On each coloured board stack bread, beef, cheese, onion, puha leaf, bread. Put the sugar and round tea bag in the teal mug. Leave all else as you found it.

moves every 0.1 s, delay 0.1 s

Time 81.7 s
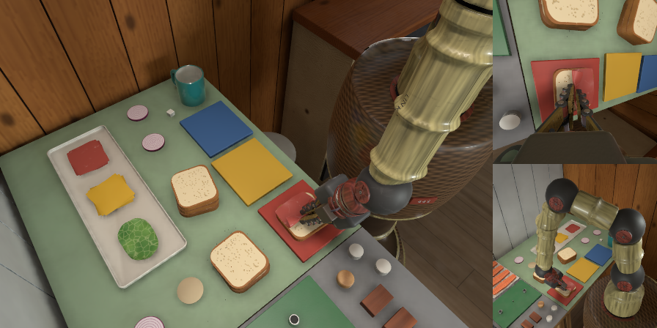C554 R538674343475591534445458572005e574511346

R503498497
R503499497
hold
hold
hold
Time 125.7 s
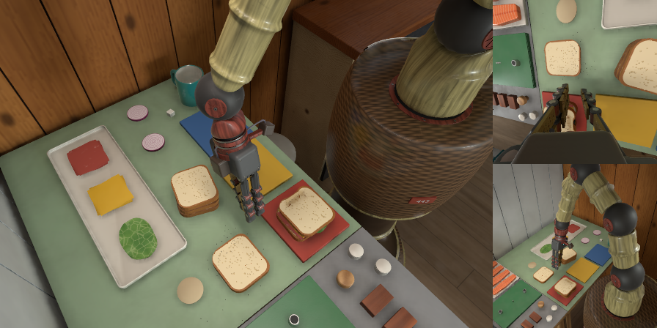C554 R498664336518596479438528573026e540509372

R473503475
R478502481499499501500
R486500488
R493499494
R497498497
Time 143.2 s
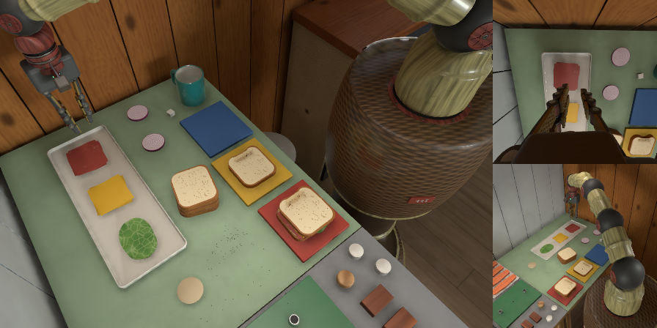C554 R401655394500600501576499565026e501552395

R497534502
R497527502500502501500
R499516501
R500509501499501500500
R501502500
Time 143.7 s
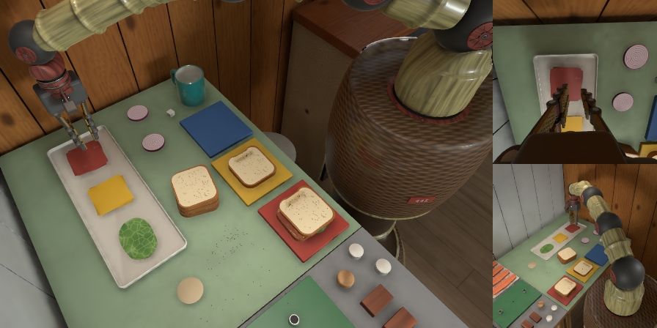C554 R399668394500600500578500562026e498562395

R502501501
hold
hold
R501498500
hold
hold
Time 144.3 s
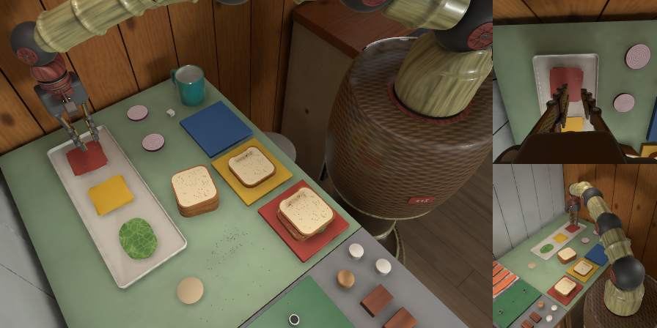C554 R398668394500600500578500562026e498563395

R502501500
R501506500
R501514499500499500500
R500520499
R500521499500499500500
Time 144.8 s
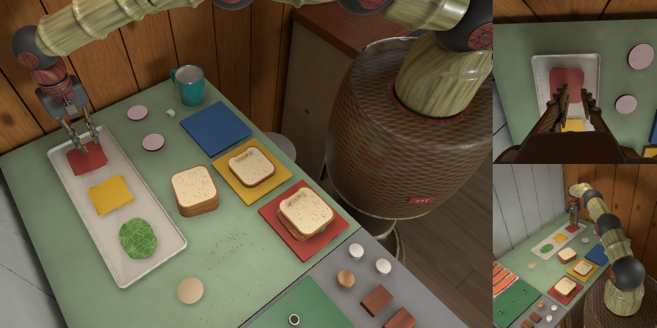C554 R398672394501600500578500563026e497568395

R500518500500499501500
R502513500
R503508501
R502503501
hold
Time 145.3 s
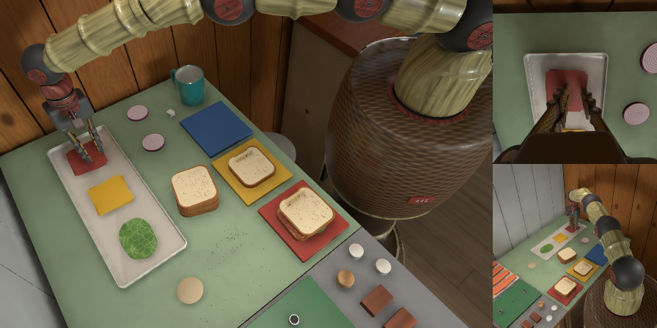C554 R398680394500600500577500564026e496572395

hold
hold
R502502500500500500490
R502502500500500500490
R502502500500500500490
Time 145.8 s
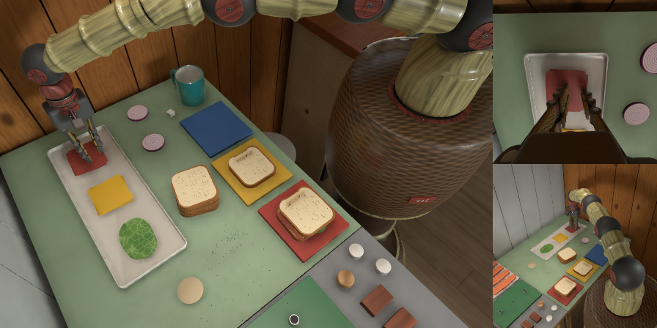C554 R398680394500600500577500563026e496573395

hold
R502502501500500500490
R503502501500500500492
R503502501500500500492
R503502500500500500492
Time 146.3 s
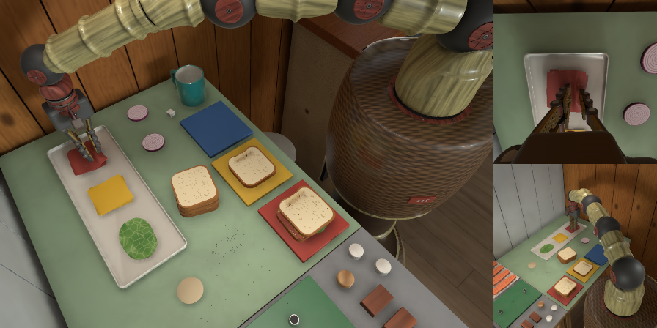C554 R397680394500600500577500564016e496573395

hold
hold
R502501501500500500495
hold
hold
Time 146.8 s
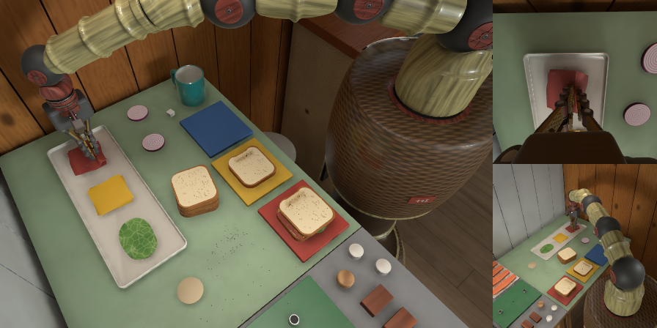C554 R397681394500600500577500564003e496574395

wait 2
R502496500
R502491499
R500480498
R498470497
R498459496
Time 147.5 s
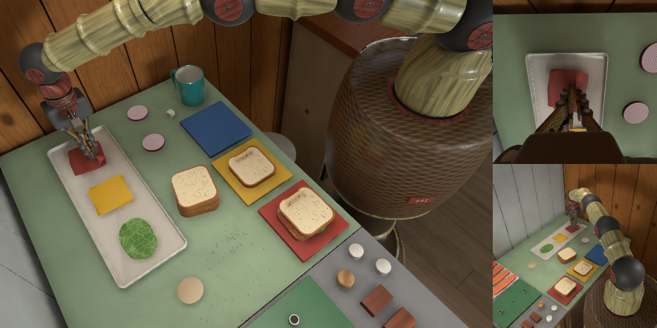C554 R397676393500600500577500564003e497570395

R502456496500499500500
R512460497502494500500
R526472499504488499500
R537480499505484499500
R543484500506482499500
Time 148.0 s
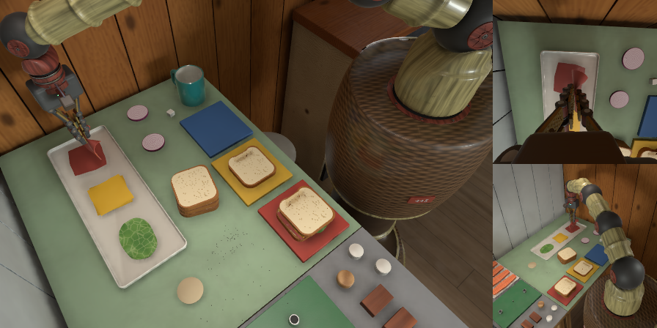C554 R402659392500600503570498572003e503549393

R546487500506481499500
R546488501506481498500
R545487501506482498500
R545487500506482498500
R545487500506481499500
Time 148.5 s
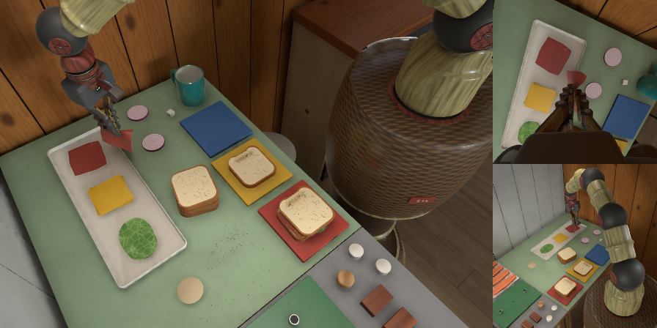C554 R425653392498599513543489589003e516526389

R546487501507481499500
R545486501507482499500
R545487501506482498500
R545487501506481498500
R545488501506481498500
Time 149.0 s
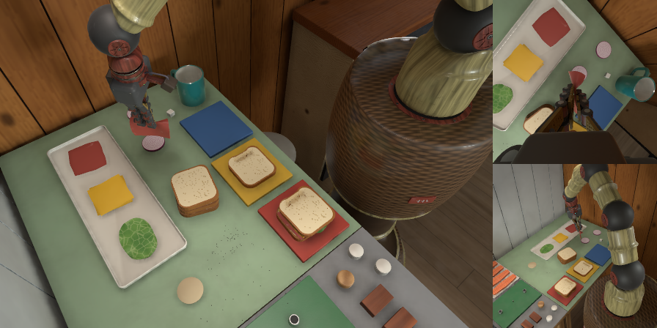C554 R447647392493597523512478597003e533509387

R544489501506482499500
R544492501506482499500
R543496501506482498500
R542501501506482498500
R544508501507482498500
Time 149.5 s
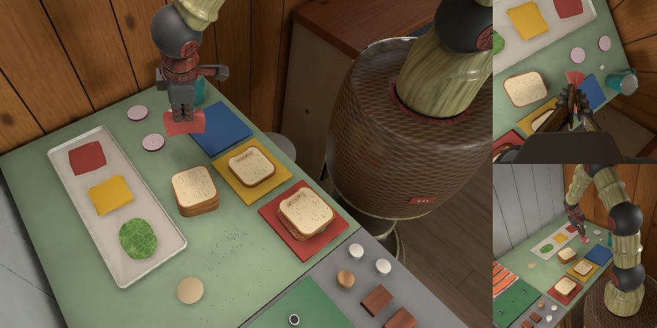C554 R469644392486595529480468593003e548499385

R546515500506481499500
R546522501506482499500
R543526501505484499500
R535525501504487499500
R526521500503489499500
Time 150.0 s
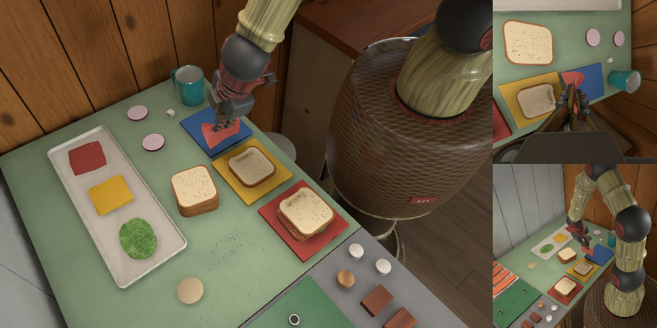C554 R491654392477591533453460578003e557501383

R518514501502492499500
R512508501501495499500
R506503501
hold
hold
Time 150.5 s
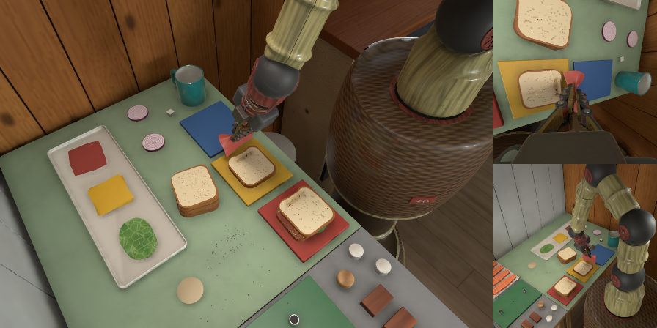C554 R498660392475591533445458572003e558503382

hold
R501498501
hold
hold
R500498502
